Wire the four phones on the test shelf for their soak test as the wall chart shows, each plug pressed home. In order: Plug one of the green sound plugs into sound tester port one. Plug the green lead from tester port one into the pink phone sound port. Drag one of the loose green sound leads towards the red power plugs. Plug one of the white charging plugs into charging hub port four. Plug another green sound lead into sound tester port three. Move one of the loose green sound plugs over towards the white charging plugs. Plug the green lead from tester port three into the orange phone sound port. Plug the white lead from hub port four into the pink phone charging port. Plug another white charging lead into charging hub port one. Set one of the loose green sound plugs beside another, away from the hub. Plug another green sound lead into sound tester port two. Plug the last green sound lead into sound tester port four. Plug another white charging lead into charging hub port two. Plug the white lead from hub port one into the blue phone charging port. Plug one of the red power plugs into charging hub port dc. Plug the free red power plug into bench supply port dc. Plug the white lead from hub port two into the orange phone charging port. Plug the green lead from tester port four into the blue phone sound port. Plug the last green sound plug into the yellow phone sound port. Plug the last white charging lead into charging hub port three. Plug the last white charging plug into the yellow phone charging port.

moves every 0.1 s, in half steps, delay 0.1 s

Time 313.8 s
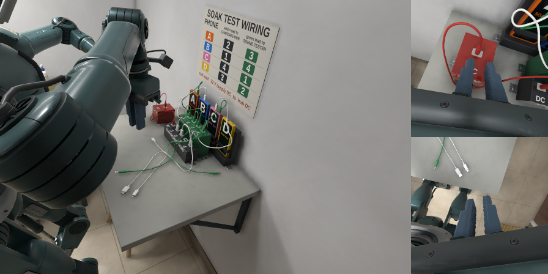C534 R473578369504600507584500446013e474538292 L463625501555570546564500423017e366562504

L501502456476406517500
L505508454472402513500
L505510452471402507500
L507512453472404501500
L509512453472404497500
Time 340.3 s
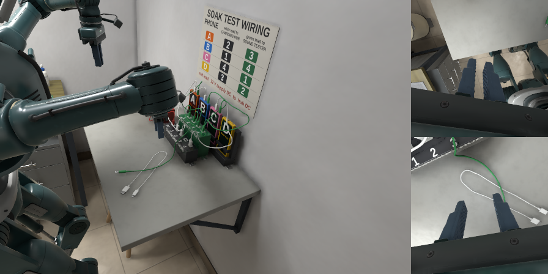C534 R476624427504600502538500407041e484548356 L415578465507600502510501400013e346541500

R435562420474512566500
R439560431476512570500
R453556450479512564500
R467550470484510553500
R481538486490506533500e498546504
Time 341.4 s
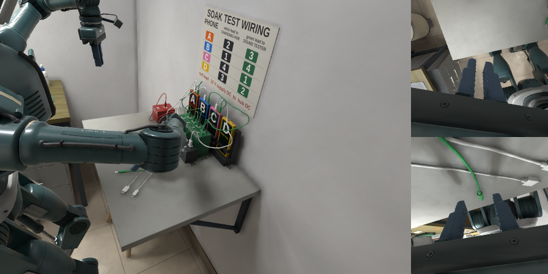C534 R458645408438577484525501403041e489576347 L415578465507600502510501400013e347541500

R486508496500502500500
R471516493
R465520490500502500500
R467520490500502500500
R481520494500502500500
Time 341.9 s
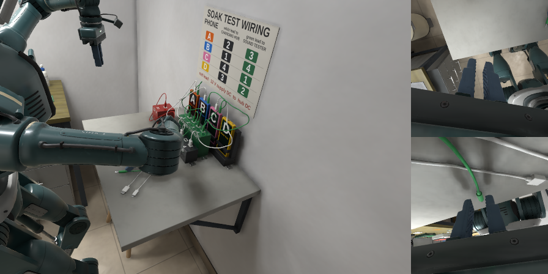C534 R453648407438577485524500403020e490578345 L415578465507600502510501400013e347541500

R492518497
R498514500
hold
hold
R498504500500500500480
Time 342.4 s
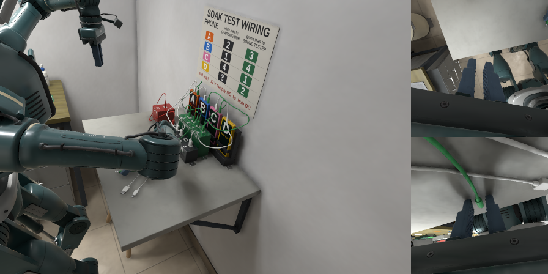C534 R450652406438577485523500403020e489580345 L415578465507600502510501400013e347541500

hold
hold
hold
hold
hold
R498486500
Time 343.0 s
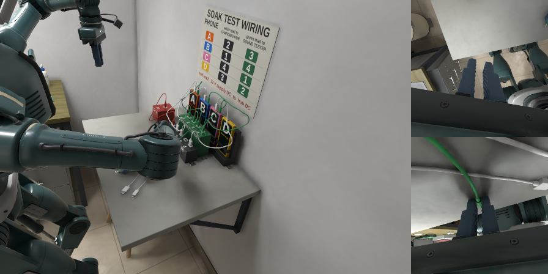C534 R450652406438577485523500403009e489580345 L415578465507600502510501400013e347541500

R500466500
R514438504500498496500
R531418510501494490500e504440500
R560416519507490475500
R585426530512488461500
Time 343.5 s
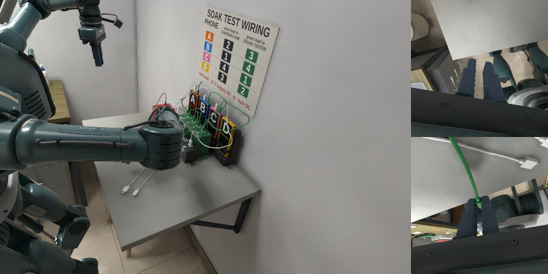C534 R455637407443581485526500403009e490572344 L415578465507600502510501400013e347541500

R601436534515488455500
R607440534515488455500
R611442537515490455500e489442507
R613444537517490456500e489448507
R613444537517490456500e490458503
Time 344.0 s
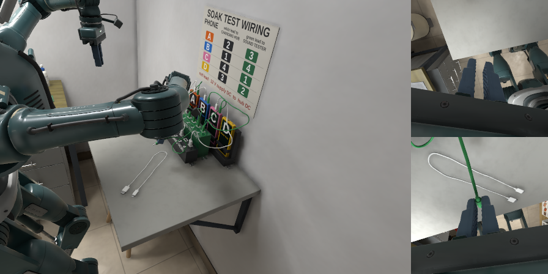C534 R483619416482598493536500407009e489555346 L415578465507600502510501400013e347541500

R613444537519490456500e492468501
R613444537521490456500e492470497
R613444537523490454500
R615444537524490452500
R613446537526490453500
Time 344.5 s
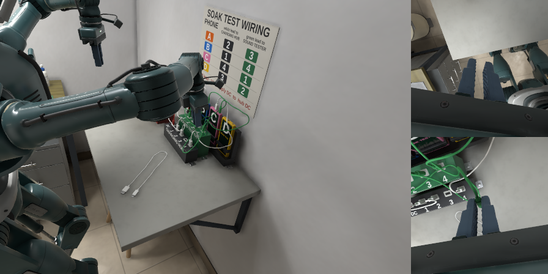C534 R514604426524596512545500411009e486545346 L415578465507600502510501400013e346541500

R609452536528490449500
R603460534530492447500
R583480528530494451500
R558502521525498461500
R532520516517498478500
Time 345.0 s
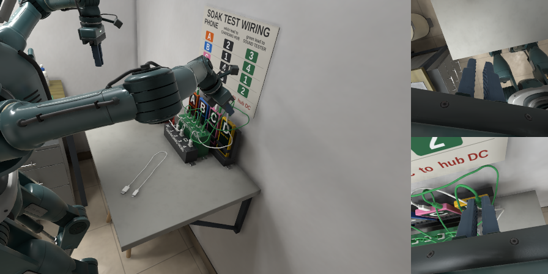C534 R541593434562570535551499414009e487545343 L415578465507600502510501400013e346541500

R515524510
R506516503
hold
hold
hold
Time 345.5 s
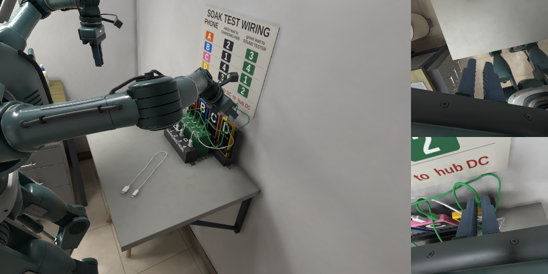C534 R544597435566564539552499414009e488548343 L415578465507600502510501400013e346541500

hold
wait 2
R500506500
R502510500498500502500
R502510500
R500510500500500500500
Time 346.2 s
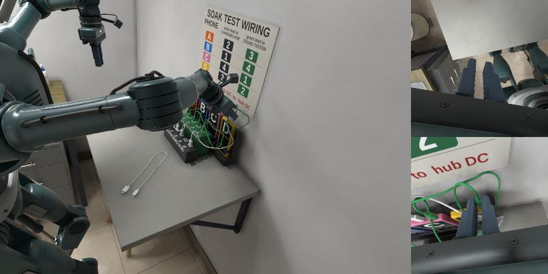C534 R544598435565565538551499414009e488549343 L415578465507600502510501400013e346541500

R500510500e499498506
R500510500
R498508500
R498510498
hold
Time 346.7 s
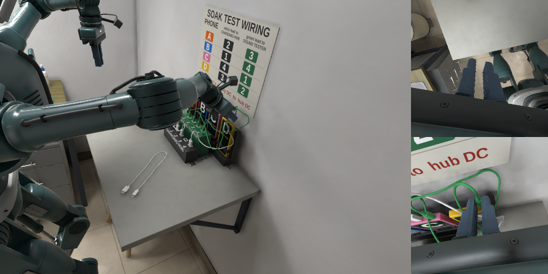C534 R544600436566564539551499414009e488549344 L415578465507600502510501400013e346541500

hold
R498520498
R496534498
R494536497
R494540495
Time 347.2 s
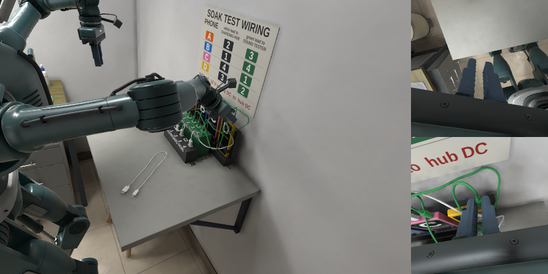C534 R544602435567563540551499414009e488550344 L415578465507600502510501400013e346541500

R496540498
R500536500
R500518500
R500506500
R500500500
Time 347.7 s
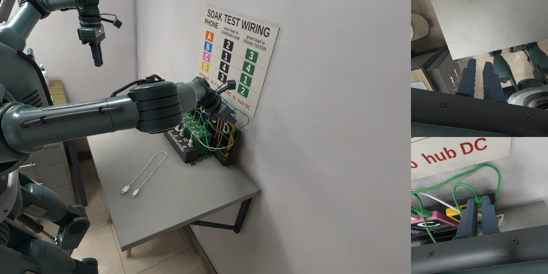C534 R544603435567563539552499414009e488551344 L415578465507600502510501400013e346541500

R500496500
hold
hold
R500498500500500500510
R498498500500500500509
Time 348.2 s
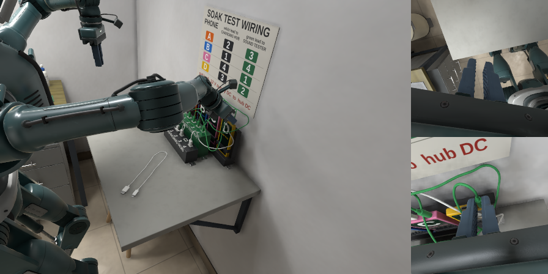C534 R544603436565565539552499414009e488550344 L415578465507600502510501400013e346541500

R489492493
R478484485
R453474471495498506500
R426472457490496515523
R405498451481488528500
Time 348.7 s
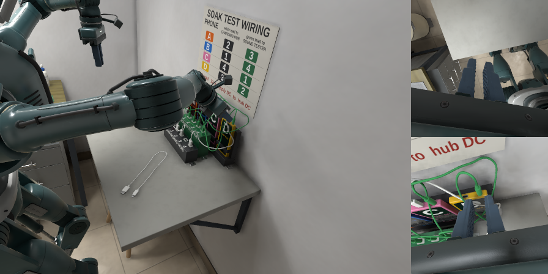C534 R536598431563568538552499415018e488547340 L415578465507600502510501400013e346541500

R393532448471480541500
R389554447465476544500
R389564449463474544500
R389568449463474542500e504510502
R389568449461476538500
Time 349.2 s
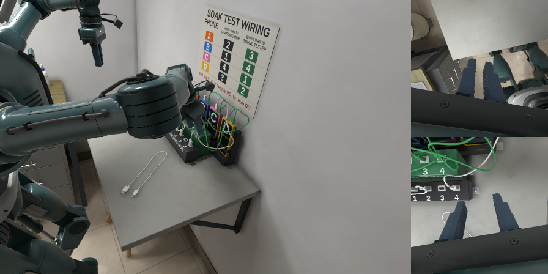C534 R508609418527593524568499427041e488544331 L415578465507600502510501400013e346541500

R391568449460476536500
R393566452458474535500
R395564452456474535500
R399564452452474533500e499532562
R406562455446472530500e493538582
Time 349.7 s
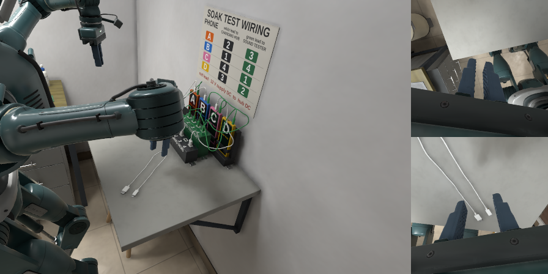C534 R478627405493599488584499446041e489550338 L415578465507600502510501400013e346540500

R418560459444470530500e485548595
R441556467447472526500e480556590
R464550476454476519500
R482538484471486511500
R491528491
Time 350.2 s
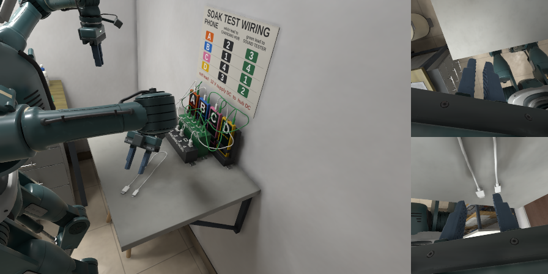C534 R461642396480578441595500468041e485563361 L415578465507600502510501400013e346541500

R498514496
R500504498500500500500
R502500500
hold
R500502498500500500484
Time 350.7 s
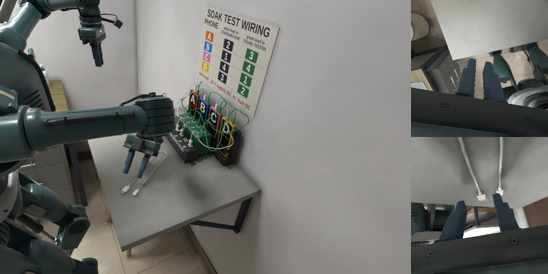C534 R461645395480577439595500469041e484567364 L415578465507600502510501400013e346541500

R494508483
R489516469
R490520463
R490520465
R493520475
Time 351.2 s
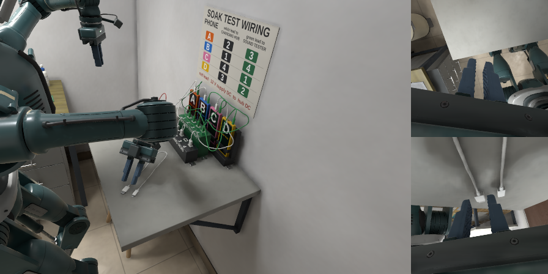C534 R459649388480577439595500469025e486568360 L415578465507600502510501400013e346541500

R497520490
R500514498
hold
R500504500502500498500
R500504500502500498475
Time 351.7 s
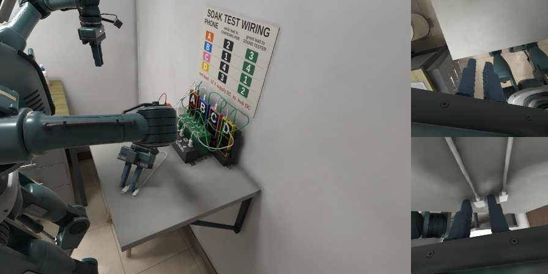C534 R458652386480577439595500469025e486570358 L415578465507600502510501400013e346541500

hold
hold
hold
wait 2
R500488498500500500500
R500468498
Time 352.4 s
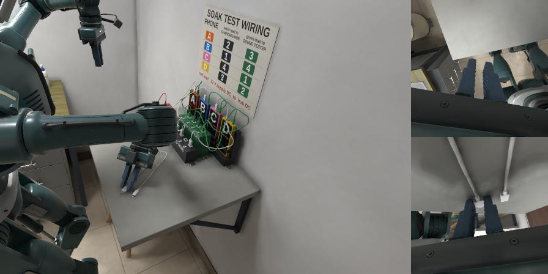C534 R458652386480577440595500469015e486570358 L415578465507600502510501400013e346541500

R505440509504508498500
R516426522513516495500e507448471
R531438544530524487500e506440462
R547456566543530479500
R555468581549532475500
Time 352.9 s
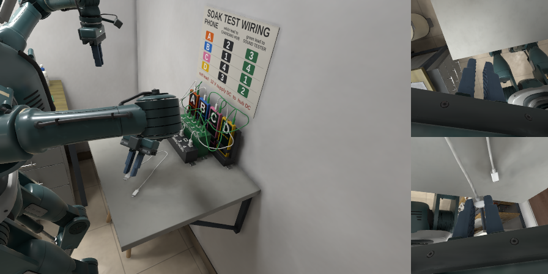C534 R462637391478585451591500459016e488559352 L415578465507600502510501400013e346541500

R559476587550530471500
R560480589548530467500
R562480592546528463500
R562480592545528461500e491470509
R560480589543526459500
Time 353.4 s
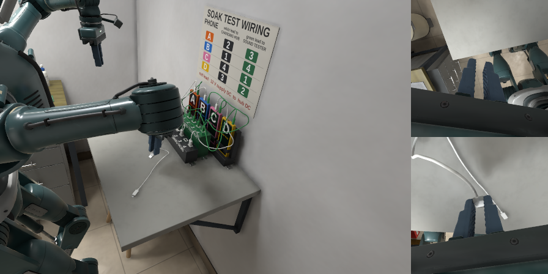C534 R478630414499600498575499434015e488551345 L415578465507600502510501400013e346541500

R561480587541526454500
R559484585540526450500
R555488579538524448500
R550494570538522446500
R540506555534512451500
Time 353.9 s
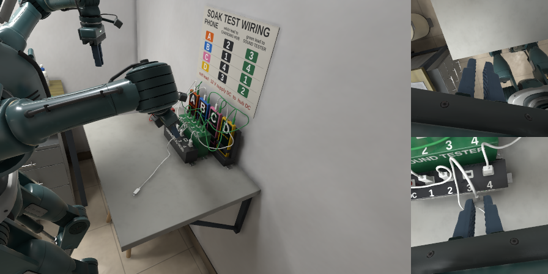C534 R494625437544585528556499417015e484546355 L415578465507600502510501400013e347541500

R528518539524504463500
R518526522512500479500
R511526509505500493500
R506514503
hold
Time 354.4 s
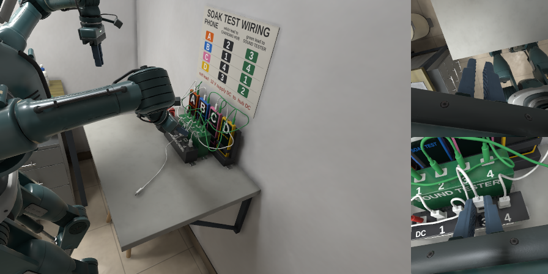C534 R502629446567563539551499414015e482553364 L415578465507600502510501400013e347541500

hold
R500506500500500498500
R500512502
R498514502500500498500
R500510500
